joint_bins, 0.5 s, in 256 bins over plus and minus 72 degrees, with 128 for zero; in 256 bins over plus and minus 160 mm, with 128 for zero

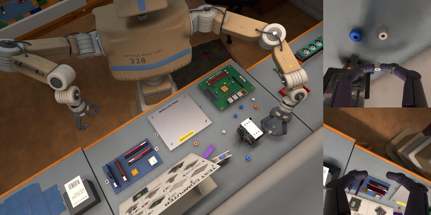R joints 147 49 -133 130 -70 26 27, 303 -335 995, 0 0 -100, -71 71 0, 38, tips 0 -28 130, 0 27 130. L joints 91 58 -121 57 -31 37 -28, 518 475 838, 40 -41 -82, 72 69 1, 8, tips 0 14 129, 0 -11 130. Torso joints 470. Base. Camera 788 -38 1866, -47 3 -88, 22 97 -8

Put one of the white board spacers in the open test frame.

128 128 128 128 128 128 128 79 128 128 128 128 128 128 136 160 133 185 120 96 130 0 128 128 128 128 128 128 128 128 128 128
